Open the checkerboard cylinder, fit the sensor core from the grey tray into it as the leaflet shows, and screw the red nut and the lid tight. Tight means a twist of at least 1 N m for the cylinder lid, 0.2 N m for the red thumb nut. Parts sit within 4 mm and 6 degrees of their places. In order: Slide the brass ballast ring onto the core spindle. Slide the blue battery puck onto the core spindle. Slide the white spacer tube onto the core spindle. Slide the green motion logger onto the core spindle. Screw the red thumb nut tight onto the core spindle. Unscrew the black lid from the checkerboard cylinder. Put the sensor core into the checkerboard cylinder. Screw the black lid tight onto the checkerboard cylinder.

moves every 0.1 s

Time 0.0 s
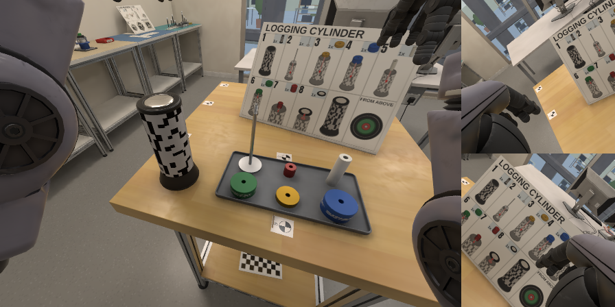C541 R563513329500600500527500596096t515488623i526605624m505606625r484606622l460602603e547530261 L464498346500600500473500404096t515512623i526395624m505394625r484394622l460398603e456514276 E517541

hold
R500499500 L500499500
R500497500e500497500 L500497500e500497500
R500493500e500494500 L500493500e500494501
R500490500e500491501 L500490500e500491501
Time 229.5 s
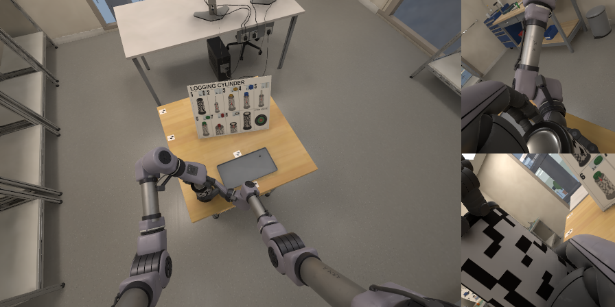C566 R457709295404505471471500596046t516515623i523578624m505575625r486579622l461601604e536650236 L463682296499600501402499518067t515495624i524414626m505413624r488457556l472460551e440648227 E489566

L500495499
hold
L500496500500501499500
hold
hold
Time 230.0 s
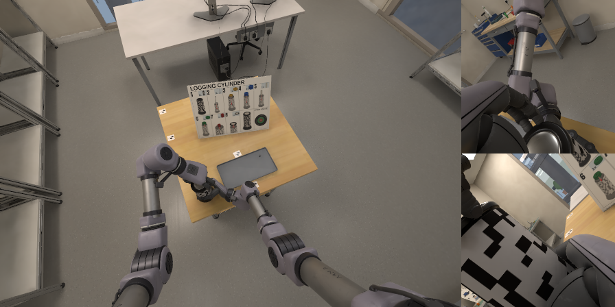C566 R457709295404505471471500596046t516515623i523578624m505575625r486579622l461599605e536650236 L463682296499600500403499523067t515495624i524413626m505412624r488457556l472460551e440647229 E489566

Lt501477499i500510500m500511499
Lt501500500i500500501m500501500
Lt500501500i500499500m500499500
hold
Lt500499500i500499500m500499500
Rt498536491i500483498l499500500 Lt500501500i500499500
Ri500483498l499500500 Lt500504500i500496500m500496500r500500501
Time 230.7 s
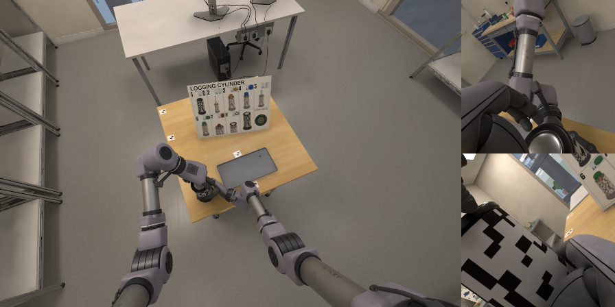C566 R457709295404505471471500596046t516515623i523578624m505575625r486579622l461599605e536650236 L463681296500600500403500524073t515498624i524411626m505410625r488457556l472460551e440647229 E489566

Ri500483498l499500500 Lt500507499i501492499m500492500r500502505l500501504
Ri500483498l499501500 Lt500506500i501492500m500492501r500501505l501503505
Ri500483498l499501500 Lt500503500m500495500r500501505l501502506
Ri500483498l499500500 Li500499500m500499500r500501505l500501505
Ri500483498l499501500 Li500501500m500501500r500501505
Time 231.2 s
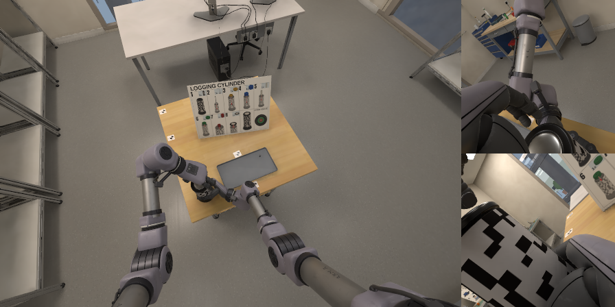C566 R457709295404505471471500596046t515516623i523578624m505575625r486579622l461600604e536650236 L463681296500600500403500524087t514504624i525403626m505402625r489460563l473462558e440647229 E489566

Ri500483498l500499500 L500502500500490500500t501499500l500500502
Ri500483498l500499500 L500504501500472500500
Ri500483498l500498501 L501504500500460500500
Ri500483498l500498501 L501501500500457500500
Ri500483498l499499501 L500500500500456500500
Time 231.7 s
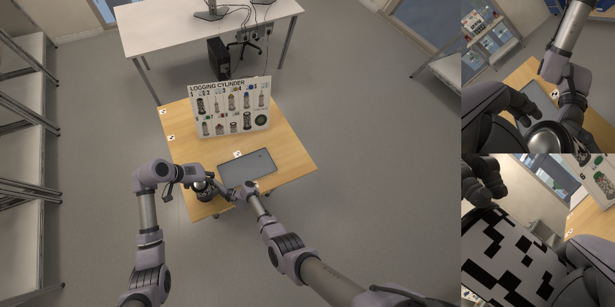C566 R457709295404505471471500596046t515515623i523578624m505575625r486579622l461598605e536650236 L463682296499600499407499463085t515503624i525403626m505403625r489460566l473462559e439651217 E489566

Ri500483498l499500500 L500500500501455500500
Rt498536492i500483498l499500500 L501500500501456500500
Ri500483498l499502499 L501500500501456500500
Ri500483498m500487495l499501500 L500500500501466500500
Ri500483498l499500500 L500500499501483500500
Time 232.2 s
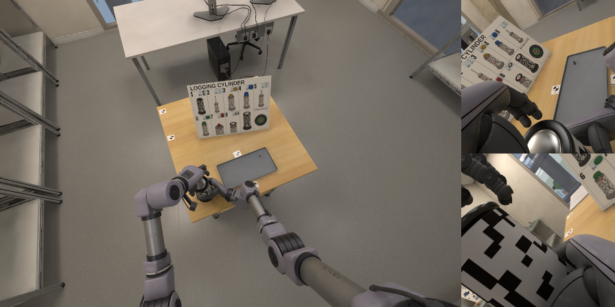C566 R457709295404505471471500596046t515515623i523578624m505575625r486579622l461600604e536650236 L463682296500600500455500411085t515503624i525403626m505403625r489460566l473462559e448654200 E489566

Ri500483498r500493498l500499501
Ri500483498l499500500
Ri500483498l500499500
Ri500483498r500493499 Lt500496500i500503500m500503500
Ri500483498r500493499 Lt500494500i500504500m500505500
Ri500483498r500493499l501492503 Lt500494500i500504500
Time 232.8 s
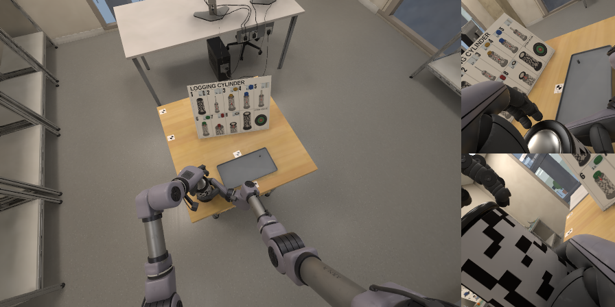C566 R457709295404505471471501596046t515516623i523578624m505575625r486579621l461598605e536650236 L463682296500600500456500410077t515499624i525406626m505407625r489460566l473462559e449654199 E489566

Ri500483498r500493499l503485505 Lt500494500i500504500m500505500
Ri500483498r500493499 Lt500494500i500504500m500505500
Ri500483498r500493499l501493502 Lt499499500i500504500m500505500
Ri500483498r500493499l500495501 Li500504500m500500499
Ri500483498r500493499l500496501 Lt500491500i500503500m500503499
Ri500483498r500493499l500496501 Lt501473498i499510500m500511499r500500498l500500498
Ri500483498r500493499l499495501 Lt503459493i499518499m500519497r500500497
Ri500483498r500493499l499495501 L500500500500507500500t503456491i498521499m500521497l500500497
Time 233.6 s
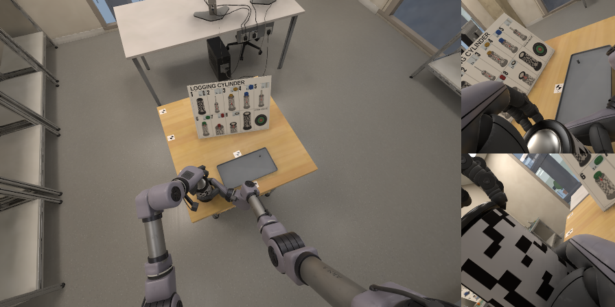C566 R457709295404505471471500596046t515515623i523578624m505575625r486579621l463590608e536649237 L463682296500600500456500410068t515494624i524411625m505411625r489460564l473462558e449654199 E489566

Ri500483498r500493499l499495501 L500500500500519500500t504455490i498522498m500523496r500500497
Ri500483498r500493499l499495501 L500500501500527500500r500500497l500500498
Ri500483498r500493499l499496501 L500500500500529500500i498522498l500500498
Ri500483498r500493499l498496501 L500500500500530500500r500500497l500500498
Ri500483498r500493499l498496501 L500500500499529499500
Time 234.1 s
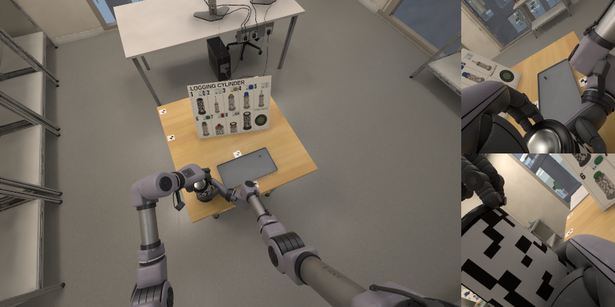C566 R457709295404505471471500596046t515515623i523578624m505575625r486579621l463589607e536650237 L463682296499600501420500440067t515494624i524411625m505412625r489460560l473462554e441653208 E489566

Ri500483498r500493499l498496501 L500500500499529499500r500499497l500499498
Ri500483498r500493499l498496501 L500500500500529500500
Rt499537491i500483498r500493499l497496501 L501500499500530500500
Ri500483498r500493499l497496501 L501500499500529500500r500499499l500499498
Ri500483498r500493499l497496501 L500500499499529500500
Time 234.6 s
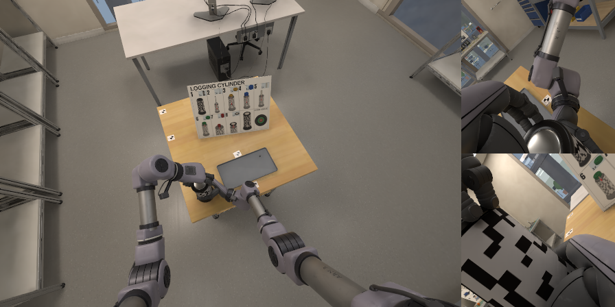C566 R457709295404505471471500596046t515515623i523578624m505575625r486579621l463589607e536650236 L463682296500600501400500492067t515493624i524411625m505412625r488458557l473461552e439650221 E489566

Ri501483498r500493499l497496501 L500500499499529500500
Ri501483498r500493499l497496501 L501500499499523500500
Ri501483498r500493499l496496501 L501500499500511500500
Ri501483498r500493499l496496501
Ri501483498r500493499l496496501
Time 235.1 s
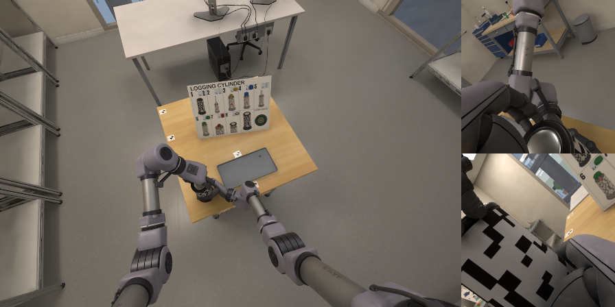C566 R457709295404505471471500596046t515515623i523578624m505575625r486579621l463589607e536650236 L463682296500600501403500524067t515494624i524412625m505412625r488458556l472461551e440647229 E489566

Rt500536492i501483499r500493499l496496501 L500500499499500500500
Ri501483499r500493499l496497501
Ri501483498r500493499l495497501
Ri501482498r500493499l495497501 Lt502477498i499511500m500512499
Ri501482498r500493499l495497501 Lt501500500i500501500m500501500
Ri501483498r500493499l495497500 Lt500501500i500499500m500499500
Ri501482498r500493499l495497500
